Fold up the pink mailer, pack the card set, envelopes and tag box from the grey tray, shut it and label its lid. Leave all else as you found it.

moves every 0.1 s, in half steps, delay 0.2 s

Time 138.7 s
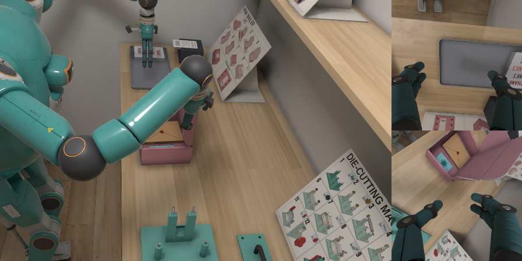C538 R519653465511586550540450577053t500464645i512535647m488534646e462634392 L470693611500600499481501598121t500570646i512432647m488432647e400620635

L499504608
L500510605
L498516603503502501500
L498526603
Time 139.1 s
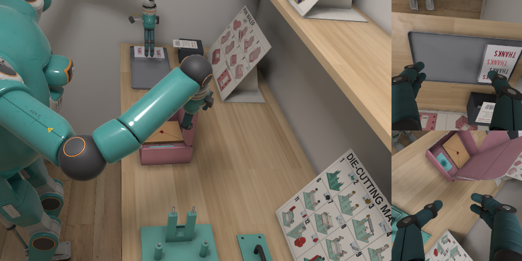C538 R519653465511586550540450577053t500464645i512535647m488534646e462634392 L470694635500600499482501598121t500570646i512432647m488432647e397621637

L499534600e530524494
L499536600
L499526579
L497516538
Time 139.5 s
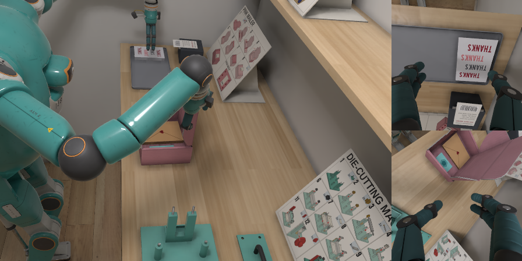C538 R519653465511586550540450577053t500464645i512535647m488534646e462634392 L470698657499600499483501598121t500570646i512432647m488432647e401626636

hold
hold
hold
L501536497500502500500
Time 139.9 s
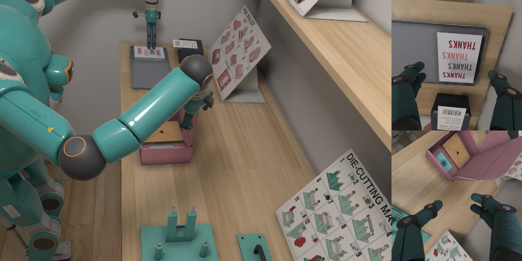C538 R519653465511586550540450577053t500464645i512535647m488534646e462634392 L469703670500600500483500599120t500570646i512432647m488432647e406630635

L501568494500504500500
L501568494500504500500
L502546499
L500532500
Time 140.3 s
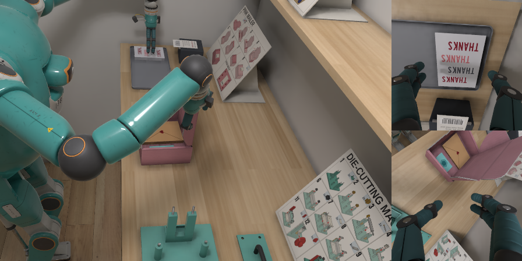C538 R519653465511586550540450577053t500464645i512535647m488534646e462634392 L469710670499600500484500599120t500570646i512432647m488432647e406633634

L501524497
L502512492
L501504484
L502502482
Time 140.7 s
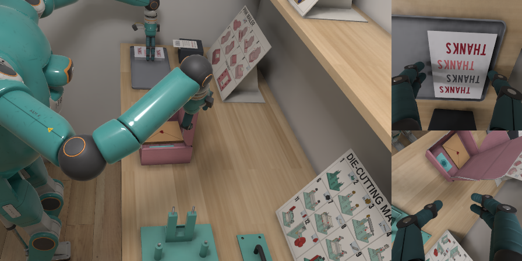C538 R519653465511586550540450577053t500464645i512535647m488534646e462634392 L469718669500600500485500599120t500570646i512432647m488432647e408638634

L503502483t500498500
L503502493t500498500
L499504503t500498500
L499508506
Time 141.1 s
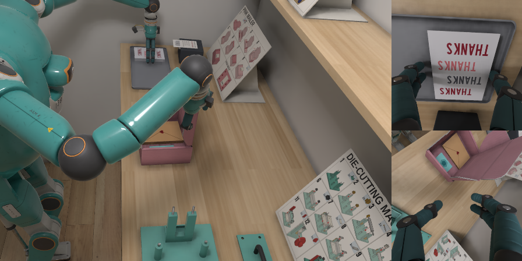C538 R519653465511586550540450577053t500464645i512535647m488534646e462634392 L470719666500600500485500599121t500570645i512432647m488432647e406637634

L501510504t500501500
L499508503t500501500
hold
hold
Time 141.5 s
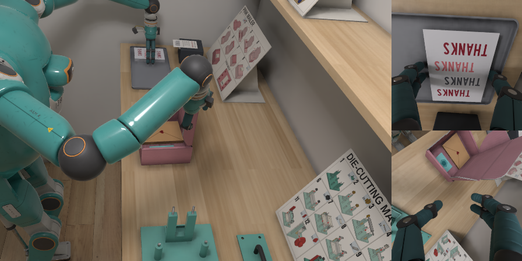C538 R519653465511586550540450577053t500464645i512535647m488534646e462634392 L470720666500600500485500599119t500568645i512432647m488432647e407638634

hold
Lt500492500i500509500m500508500
Lt500489500i500512500m500511500
Lt500492501i500503501m500502501
Lt500487502i500509502m500508502
Lt500478502i500516502m500516502
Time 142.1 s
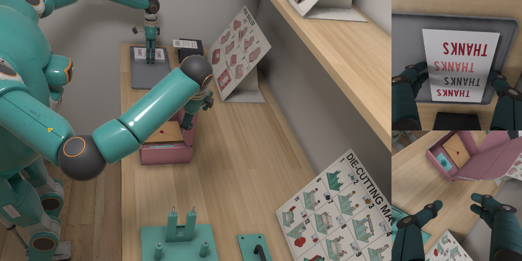C538 R519653465511586550540450577053t500464645i512535647m488534646e462634392 L470720667500600500485500599114t500566645i512435646m488435647e407638634

Lt500476501i500520502m500519501
Lt500476501i500519502m500519502
Lt500475500i500520501m500519501
hold
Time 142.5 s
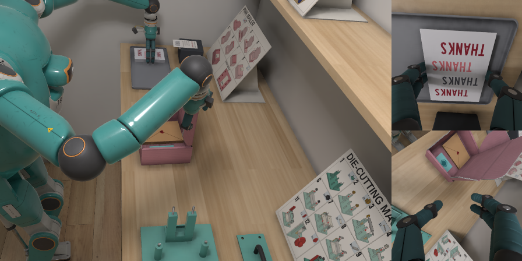C538 R519653465511586550540450577053t500464645i512535647m488534646e462634392 L470720667500600500485500599102t500560646i512440647m488440647e407638634

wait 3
L498492501e498488501
L498468501e495474503
L500434500t500478501i500519502
L500408500
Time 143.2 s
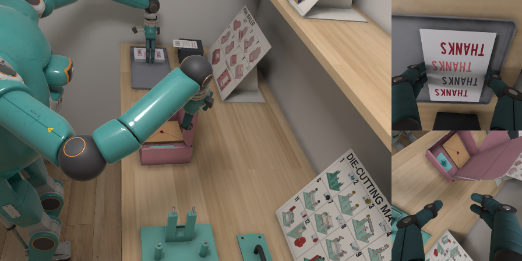C538 R519653465511586550540450577053t500464645i512535647m488534646e462634392 L470719667500600500485500599102t500559646i512440647m488440647e407637634

L499406491
L500416476
L499440450
L501466421
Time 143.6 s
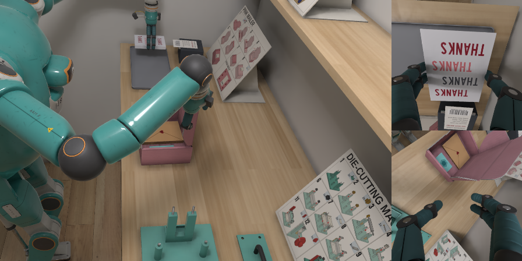C538 R519653465511586550540450577053t500464645i512535647m488534646e462634392 L470700665500600500485500599102t500559646i512440647m488440647e403628635

L499488401498498501500e478476503
L501498392e481480501
L500500391e490484500
L500502388498498501500
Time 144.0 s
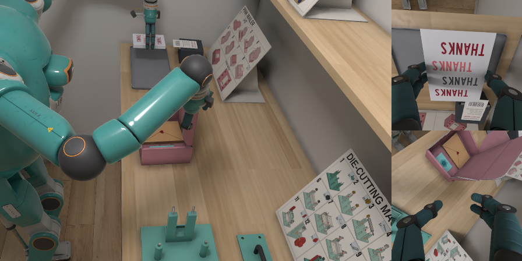C538 R519653465511586550540450577053t500464645i512535647m488534646e462634392 L470694648500600500484500599102t500559646i512440647m488440647e398622637

L501498390
L499500389
L499500389498498501500
L500500388
